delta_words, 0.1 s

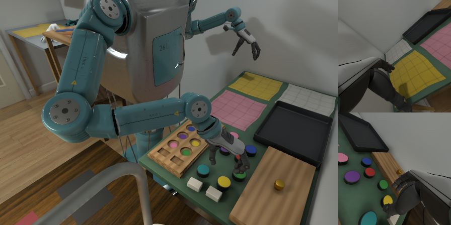R 163 476 377, 0 100 0, 94 0 -33, 52, tips 15 13 124, 21 81 126, 4 80 125. L 408 408 1052, 0 100 0, -84 0 54, 96, tips 15 12 123, 21 -106 124, 4 -106 125. Base. Camera 552, 0 60 80, 100 1 0

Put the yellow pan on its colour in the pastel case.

R right 3 down 22 near 18 tipaway 0t500500500i500500500m500500500
